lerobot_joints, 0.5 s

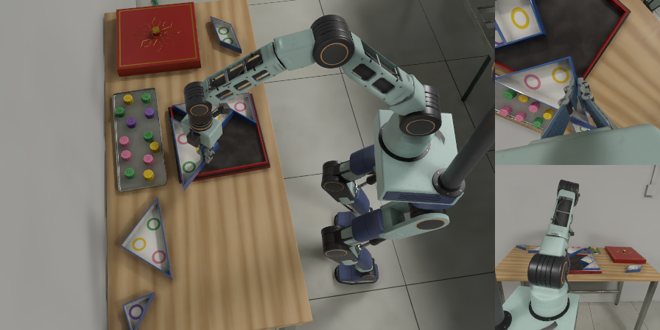R joints 2 42 13 80 -10 58 -48, 607 68 96, 0 0 -100, -88 48 0, 3. Torso joints 311. Base. Camera 422 797 1378, 4 -48 -88, -100 -7 -1
{"j1.pos": 1.7, "j2.pos": 42.3, "j3.pos": 13.1, "j4.pos": 80.2, "j5.pos": -10.2, "j6.pos": 58.4, "j7.pos": -48.2, "grip.pos": 2, "t1.pos": 311.2, "forward.pos": 0.0, "left.pos": 0.0, "turn_left.pos": 0.0}

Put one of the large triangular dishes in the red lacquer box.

{"j1.pos": 8.1, "j2.pos": 44.5, "j3.pos": 12.4, "j4.pos": 77.6, "j5.pos": -10.0, "j6.pos": 58.7, "j7.pos": -54.9, "grip.pos": 0, "t1.pos": 311.3, "forward.pos": 0.0, "left.pos": 0.0, "turn_left.pos": 0.0}
